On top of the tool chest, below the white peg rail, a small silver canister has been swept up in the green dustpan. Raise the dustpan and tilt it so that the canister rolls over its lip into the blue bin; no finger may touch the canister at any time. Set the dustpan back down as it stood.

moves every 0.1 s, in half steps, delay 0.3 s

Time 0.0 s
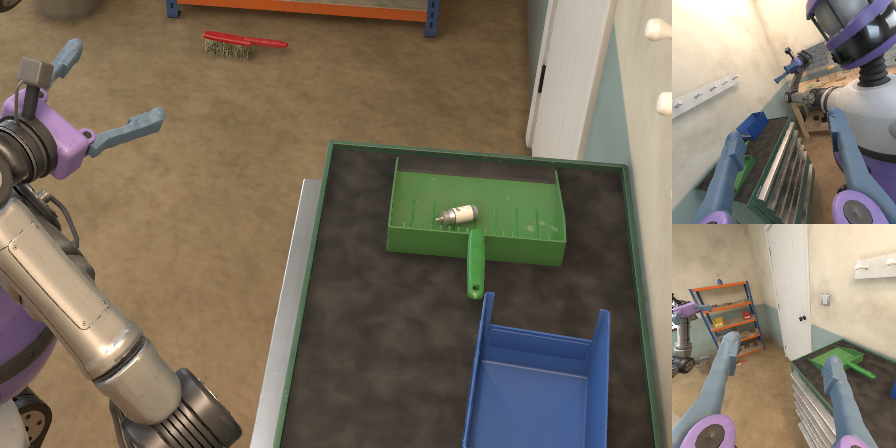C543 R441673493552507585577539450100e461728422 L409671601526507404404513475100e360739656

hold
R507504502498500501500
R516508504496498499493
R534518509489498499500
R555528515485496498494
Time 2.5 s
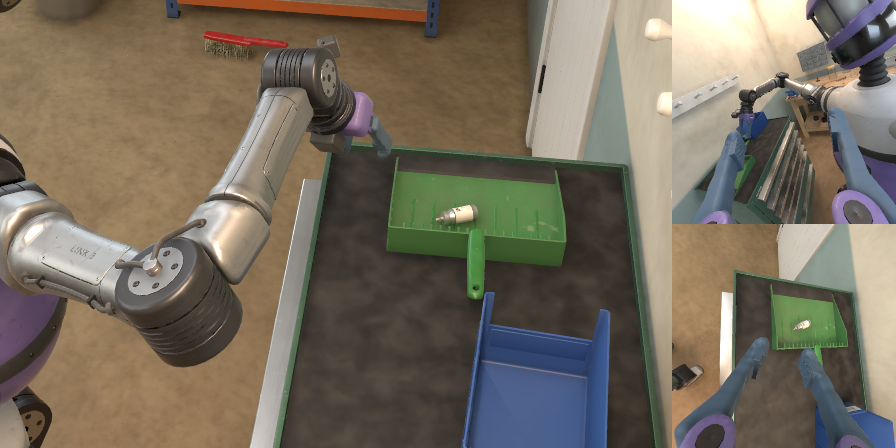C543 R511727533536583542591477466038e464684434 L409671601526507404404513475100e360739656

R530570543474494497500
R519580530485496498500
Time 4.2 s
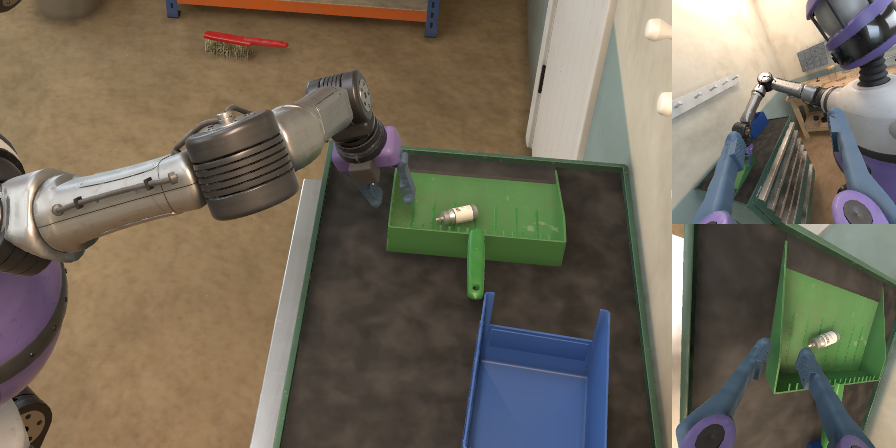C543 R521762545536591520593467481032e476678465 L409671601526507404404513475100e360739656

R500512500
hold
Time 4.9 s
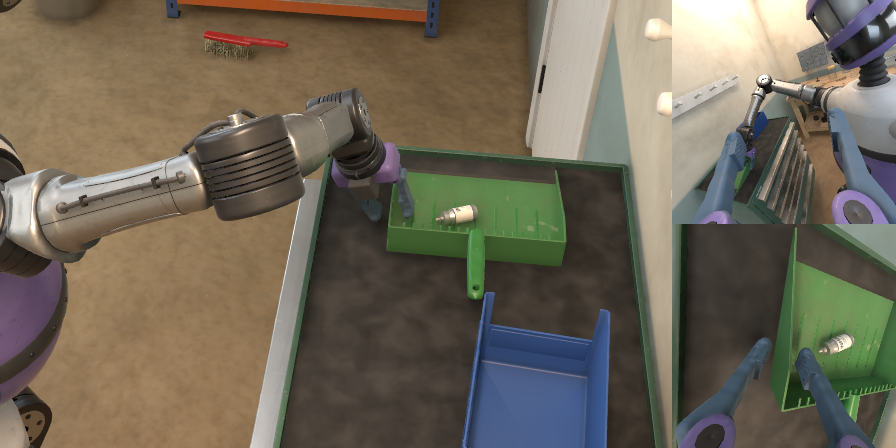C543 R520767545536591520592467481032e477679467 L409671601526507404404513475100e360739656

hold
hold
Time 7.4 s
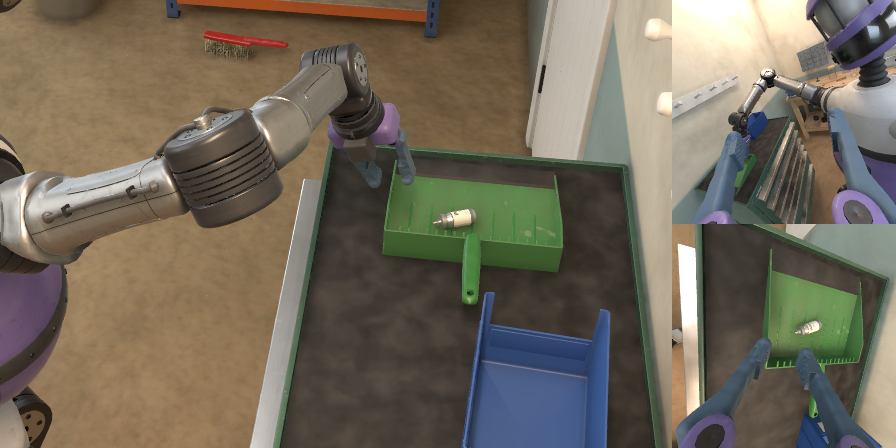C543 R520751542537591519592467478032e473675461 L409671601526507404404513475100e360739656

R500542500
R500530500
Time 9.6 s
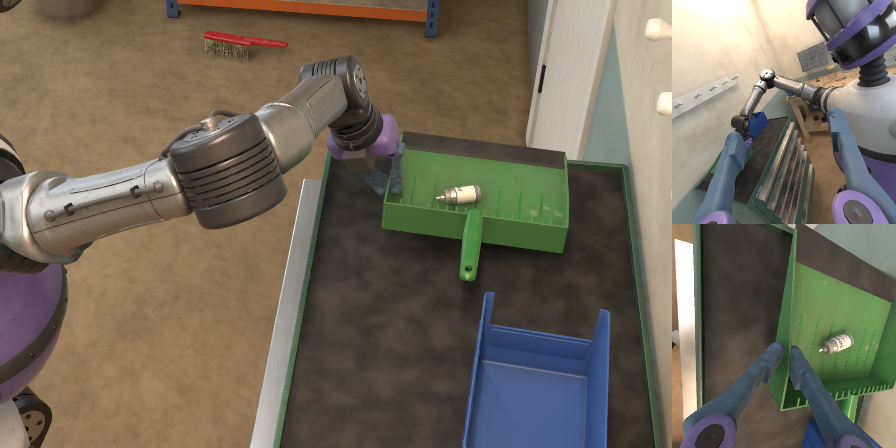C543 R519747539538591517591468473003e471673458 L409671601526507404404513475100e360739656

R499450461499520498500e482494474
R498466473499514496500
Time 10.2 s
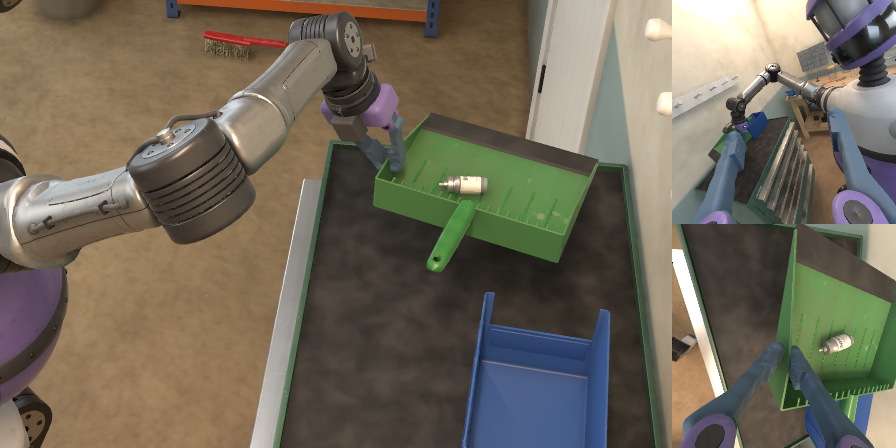C543 R518730528541591509583467454003e465670450 L409671601526507404404513475100e360739656

R499498490499504496500
R497498476497510497500
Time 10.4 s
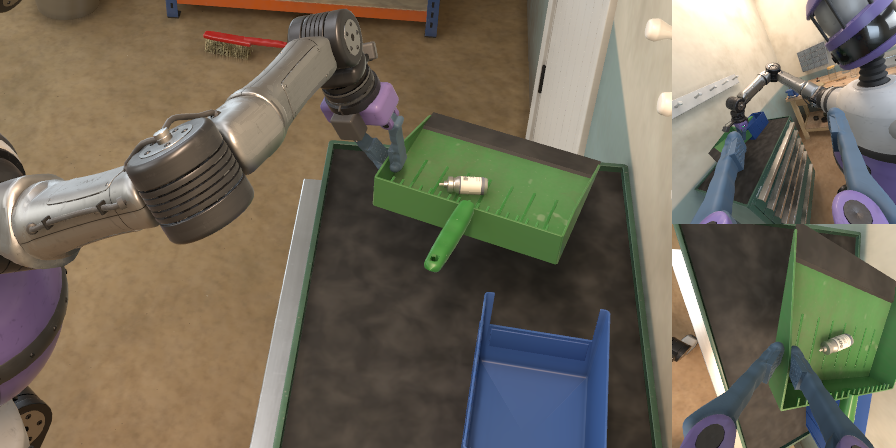C543 R518730528540591509582468454003e464670450 L409671601526507404404513475100e360739656

R495496456498518499500
R493494437498526499500
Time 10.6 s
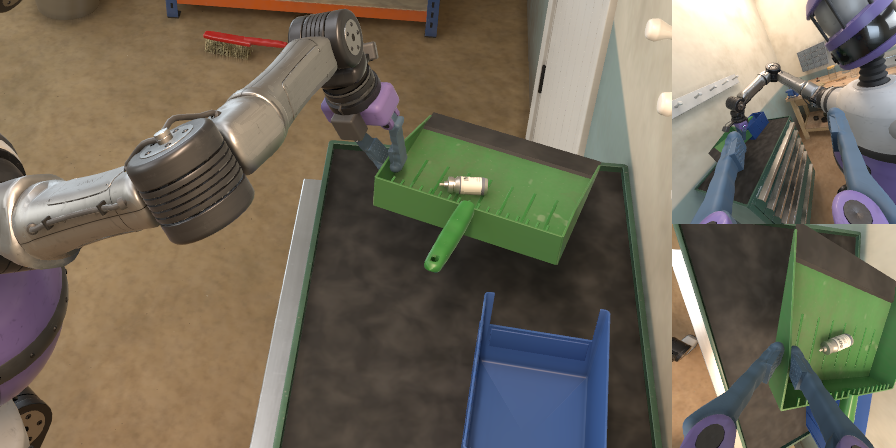C543 R518730527541591508582467453003e464670449 L409671601526507404404513475100e360739656

R491492421496532501500
R490494413494534502500
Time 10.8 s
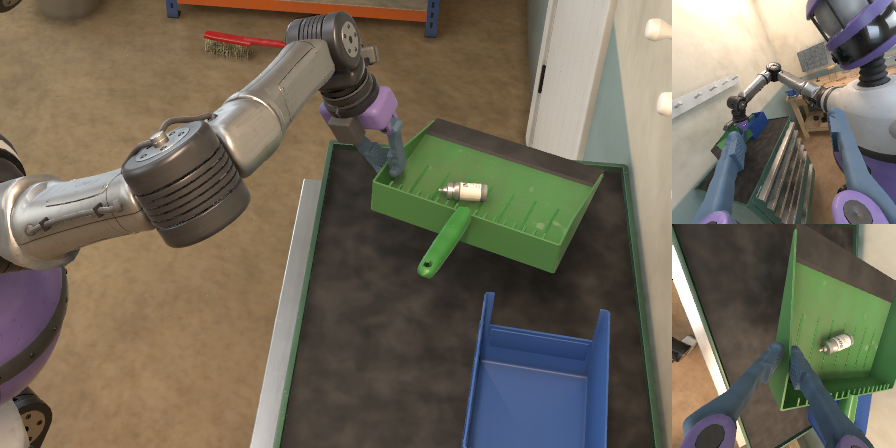C543 R518730522541591505579467448003e463670447 L409671601526507404404513475100e360739656

R490494411494536502500
R489492409494538502500
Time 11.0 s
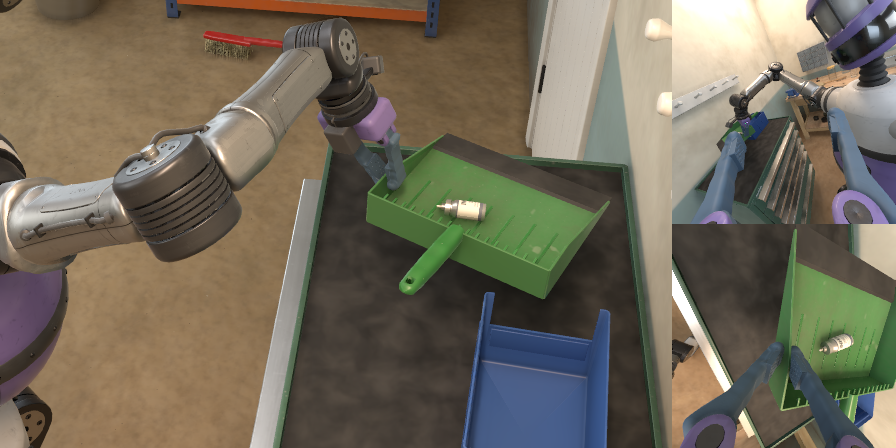C543 R517729514541591499572467439003e461671442 L409671601526507404404513475100e360739656

R489492409494538502500
R489492409496536501500
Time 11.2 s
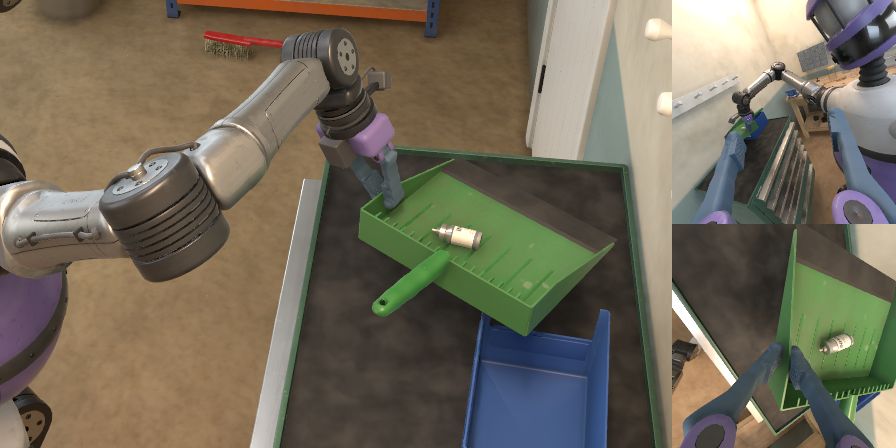C543 R516729504539592492563467430003e458673437 L409671601526507404404513475100e360739656

R489494409496536501500
R489494407495538504500e478528463
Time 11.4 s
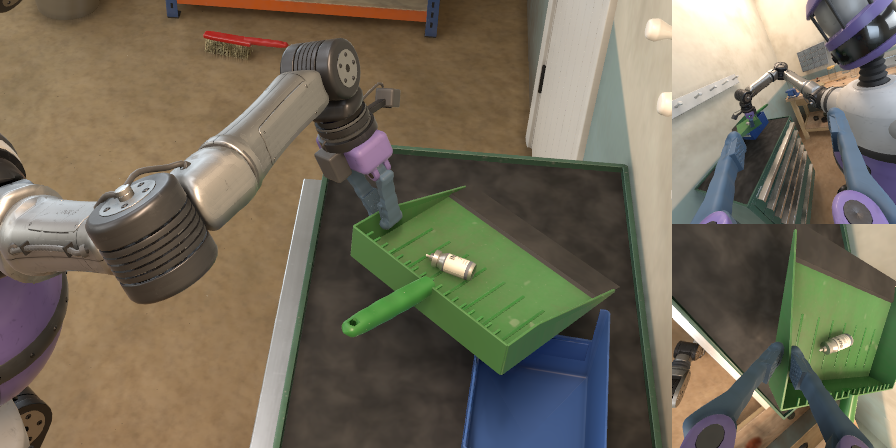C543 R515728494536592486553467422003e455675432 L409671601526507404404513475100e360739656

R489492407495538504500
R490492411495538504500
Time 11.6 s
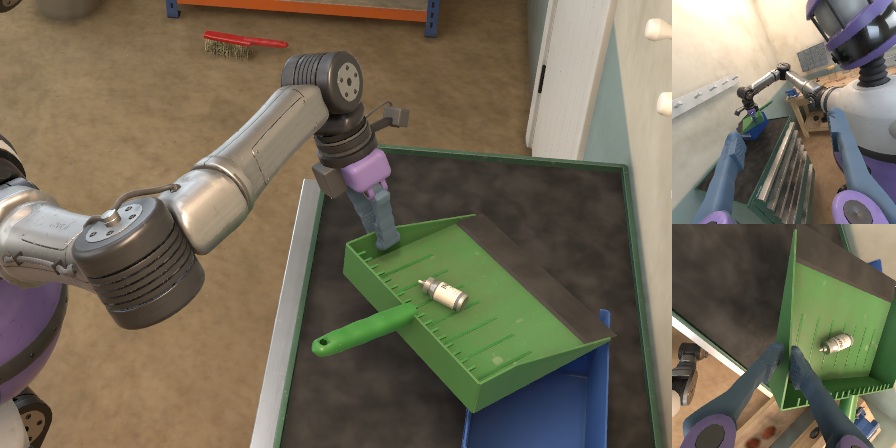C543 R514727484533592481542467415003e453679427 L409671601526507404404513475100e360739656

R489492416495536504500e464482486
R489492424495530504500e460468493
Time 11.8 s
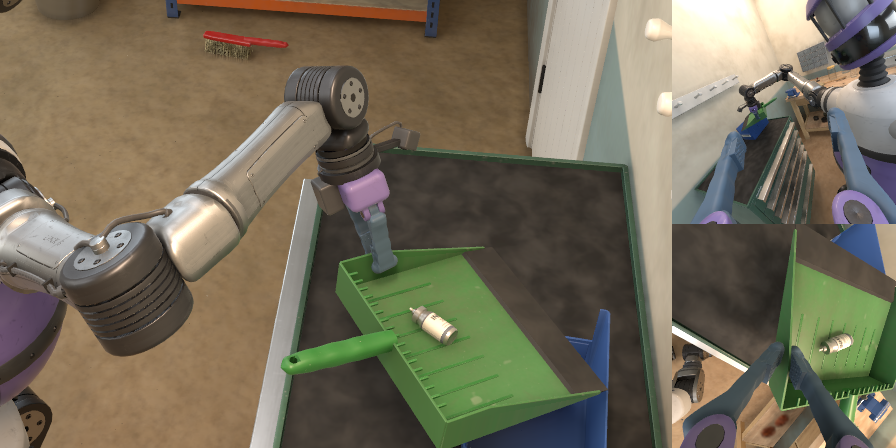C543 R513727474528593476530468410003e450682423 L409671601526507404404513475100e360739656

R494486445494522508500e480472504
R501482468494514514500e500468521
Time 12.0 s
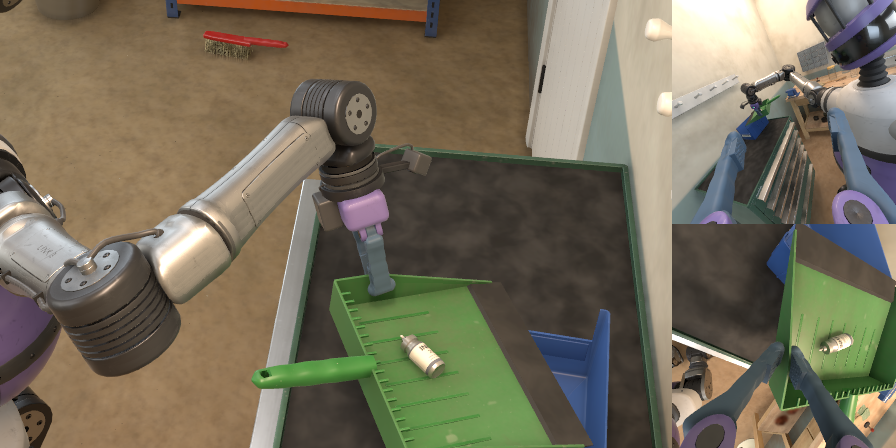C543 R512727465523593472518467407003e447682421 L409671601526507404404513475100e360739656

R509478487495506518500e509456537
R510474499493500519500e517460543
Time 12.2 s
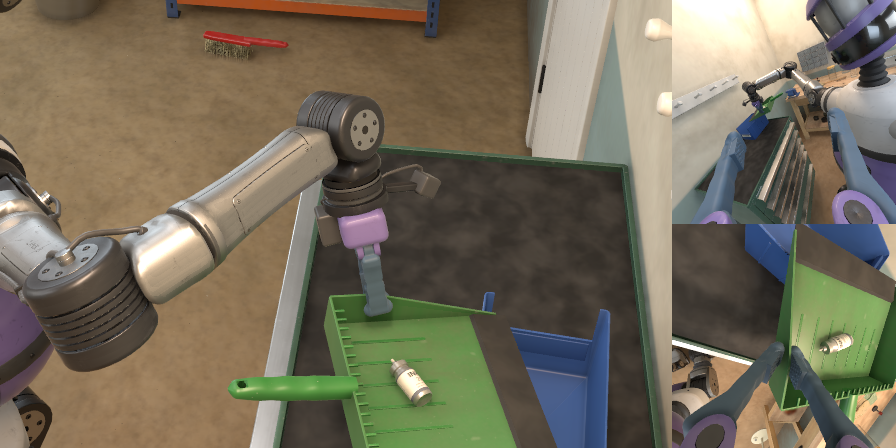C543 R511725459517593469511467406003e444679420 L409671601526507404404513475100e360739656

R511472503493500519500e521460548
R513472500496500520500e520458552
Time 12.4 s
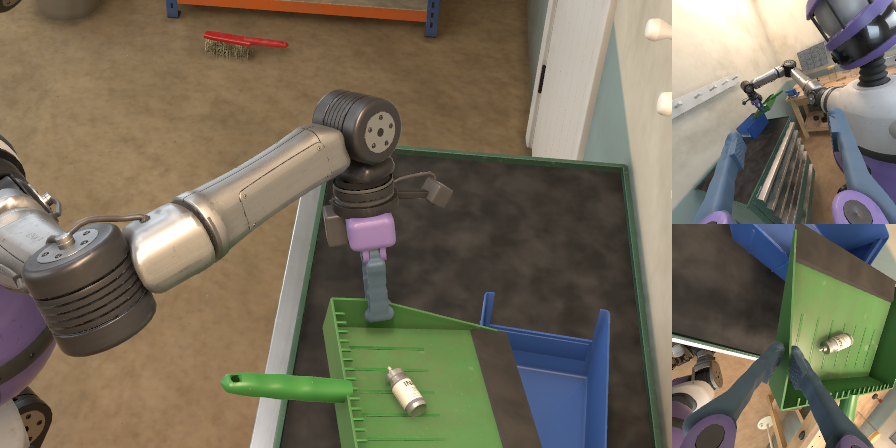C543 R512723457509594468511467406003e445675424 L409671601526507404404513475100e360739656

R515472502496500520500e523468549
R513474502495500518500e528482546
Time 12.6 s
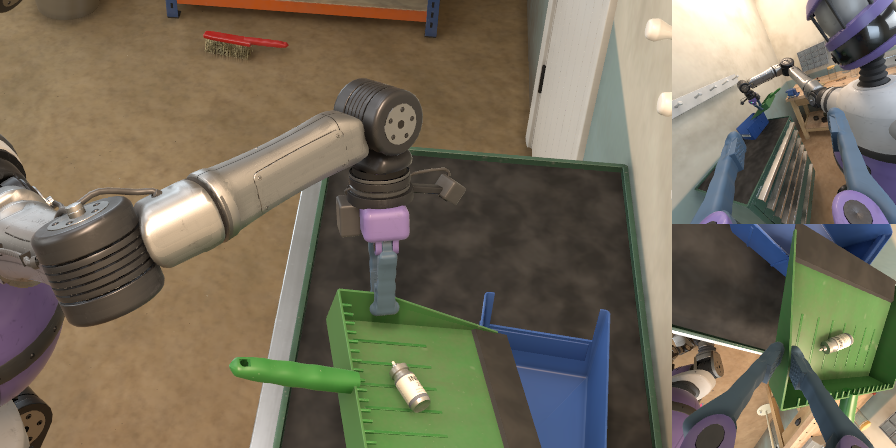C543 R513720457502594466513466407003e447671429 L409671601526507404404513475100e360739656

R511480503494500514500e524490537
R509484502495498510500e519492528
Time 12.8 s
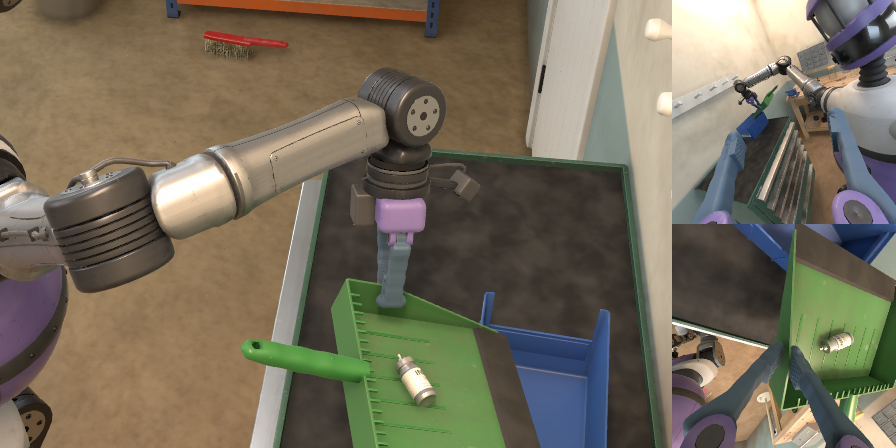C543 R515717457494594465516467407003e450667435 L409671601526507404404513475100e360739656

R504490501497500505500e510494514
Re504498505
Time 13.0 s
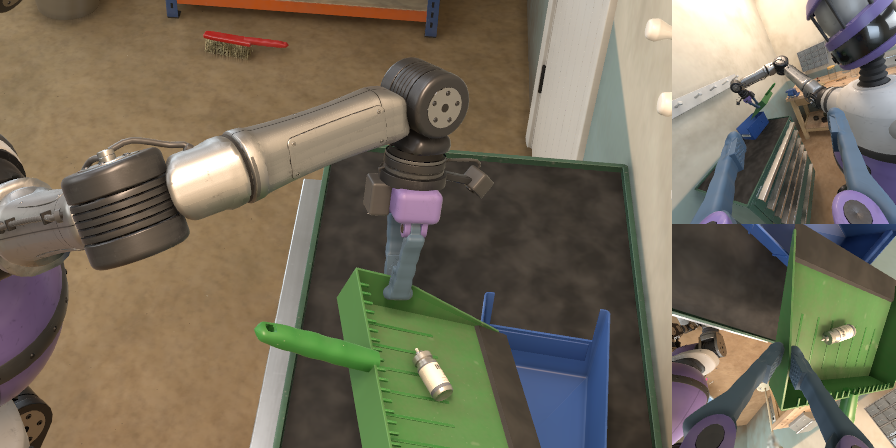C543 R516715458488592464518466408003e453666439 L409671601526507404404513475100e360739656

hold
hold
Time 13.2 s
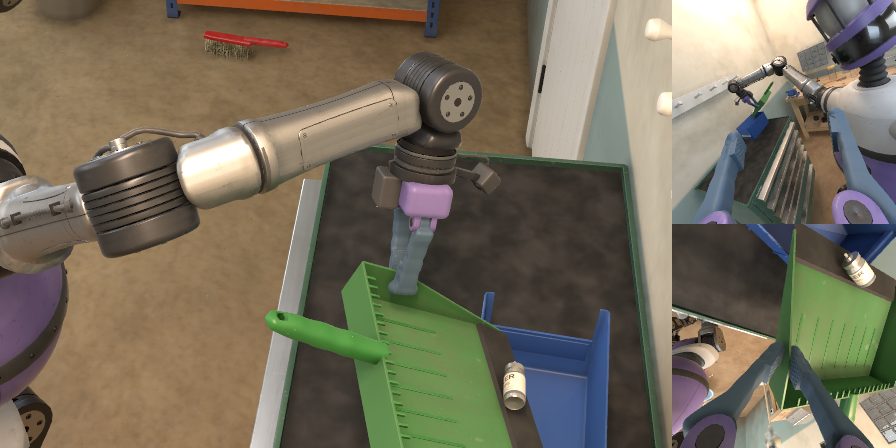C543 R517714458486592463519466408003e454666440 L409671601526507404404513475100e360739656

hold
R498498501498500501500
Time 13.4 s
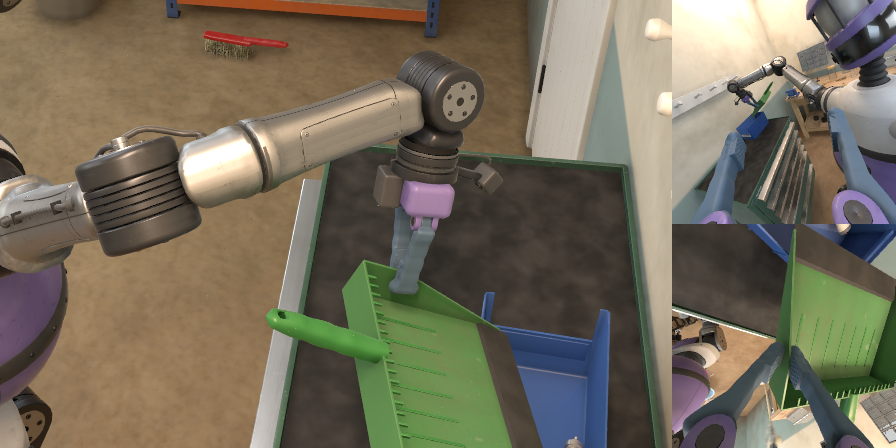C543 R517714458486592464519467408003e454666440 L409671601526507404404513475100e360739656

hold
hold
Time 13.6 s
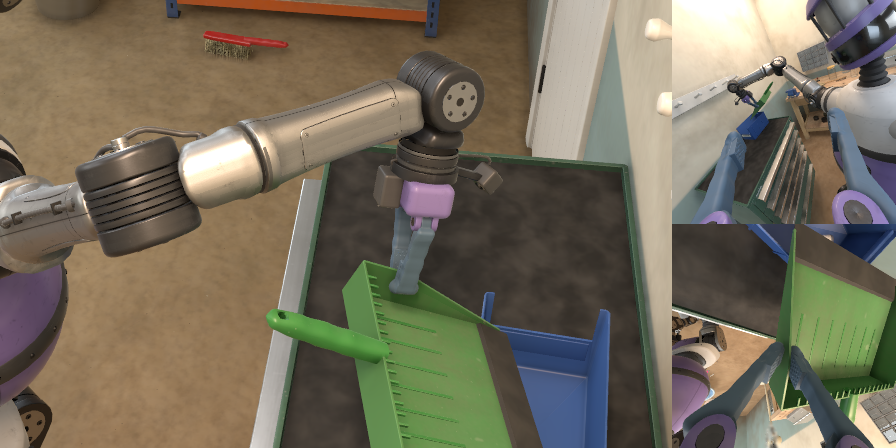C543 R517714458486592464519467408003e454666440 L409671601526507404404513475100e360739656

hold
hold
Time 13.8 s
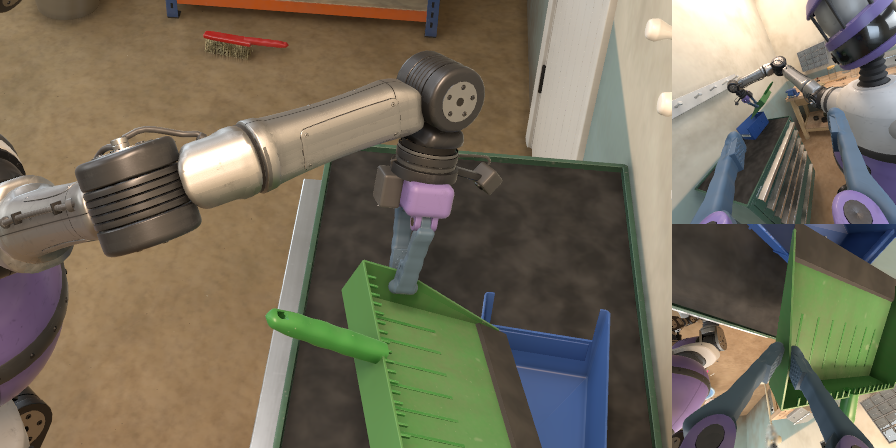C543 R517714458485592464519467408003e454666440 L409671601526507404404513475100e360739656

R500502508498496499500
R501504518499490496500
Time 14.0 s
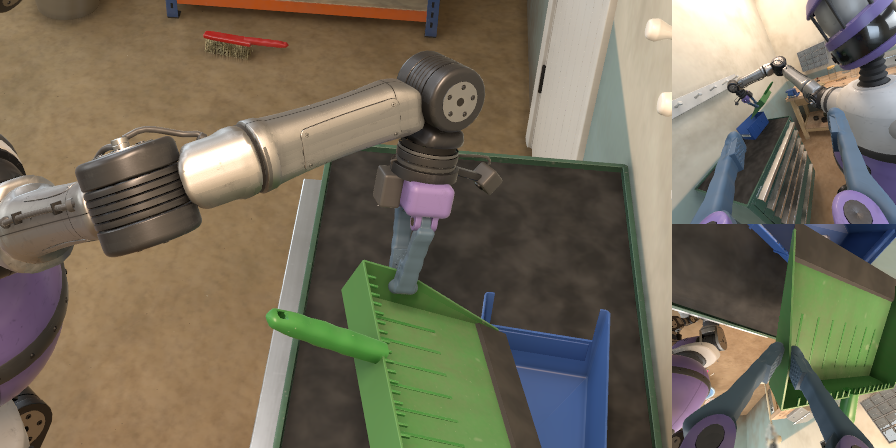C543 R517714458485592464519467408003e454666440 L409671601526507404404513475100e360739656

R501506537500484492500
R502510554500476487500
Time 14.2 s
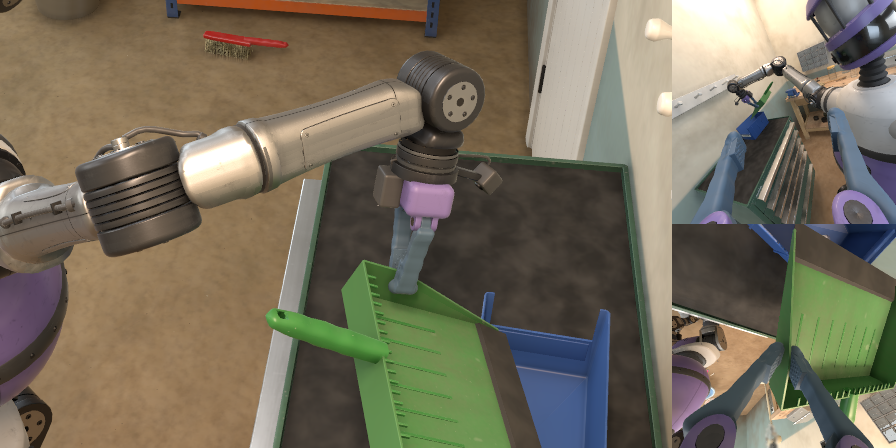C543 R517715458486592464520467408003e454666440 L409671601526507404404513475100e360739656

R501514565502472485500
R503516570504470484500
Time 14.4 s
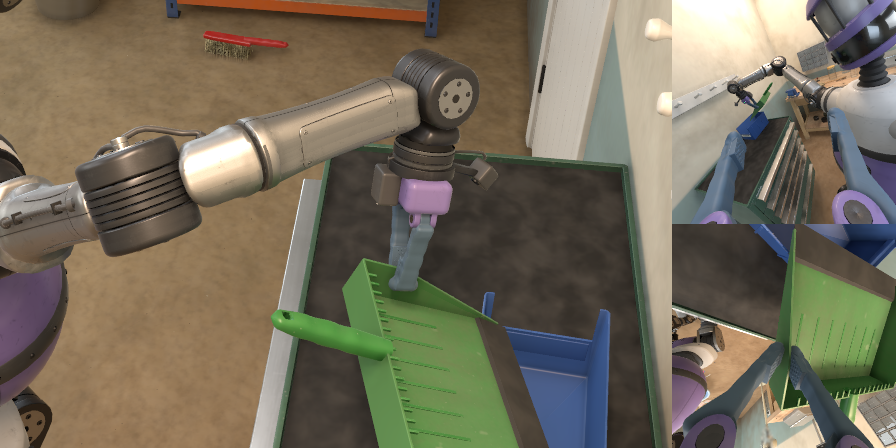C543 R517715462491593463525467409003e454665440 L409671601526507404404513475100e360739656

R504518574506468484500
R502518575506466486500
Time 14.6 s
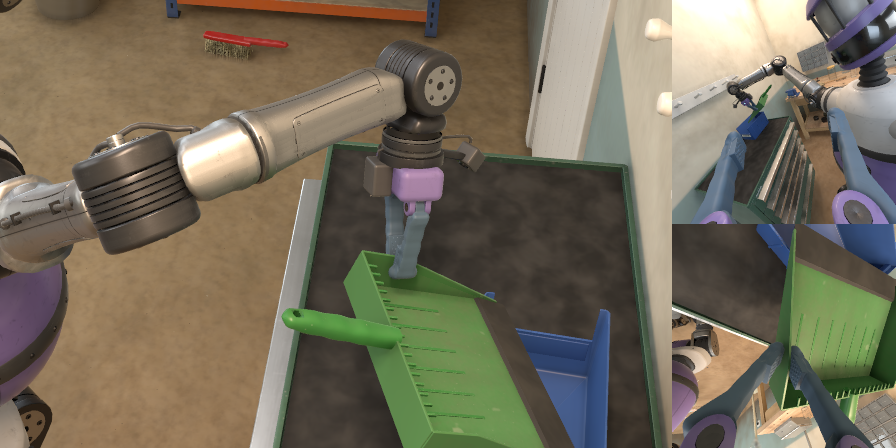C543 R517717469500593464533466412003e453665441 L409671601526507404404513475100e360739656

R502518575508466485500
R502518575508468485500
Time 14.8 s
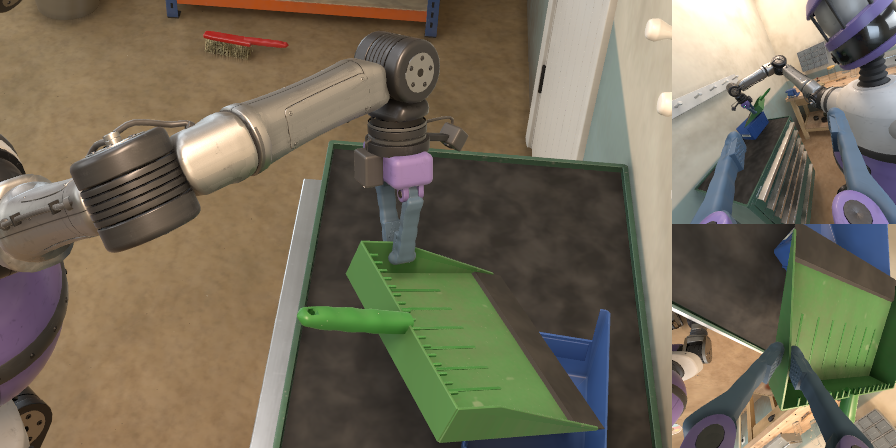C543 R517719477510594466542466416003e453664441 L409671601526507404404513475100e360739656

R502516575509468487500
R502516577510468486500
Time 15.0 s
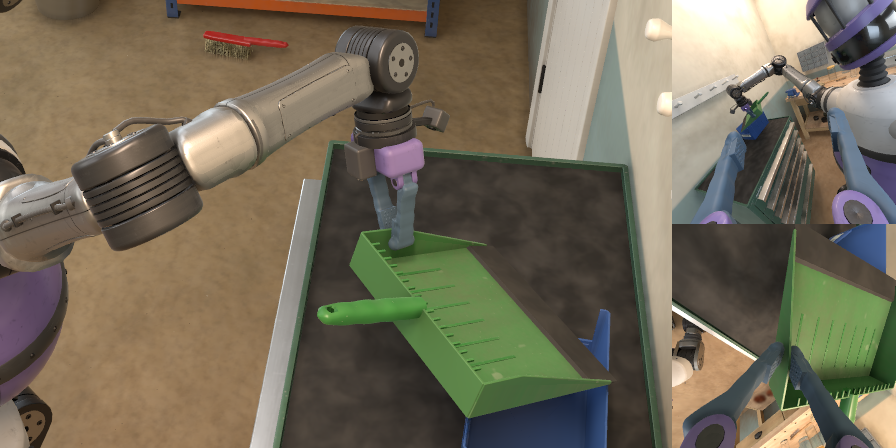C543 R517722486519594471551466421003e454665442 L409671601526507404404513475100e360739656

R500516577510468486500
R500516575511468488500
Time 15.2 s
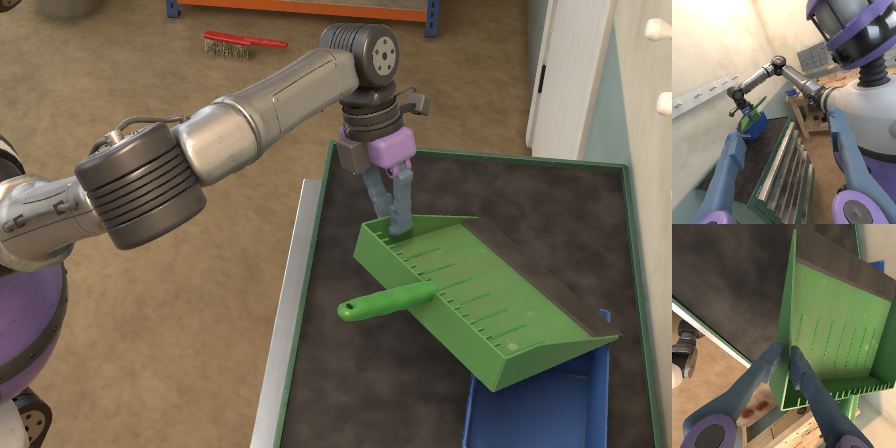C543 R518724494526594477559466426003e455665443 L409671601526507404404513475100e360739656

R500518577514466490500
R503520579514466490500
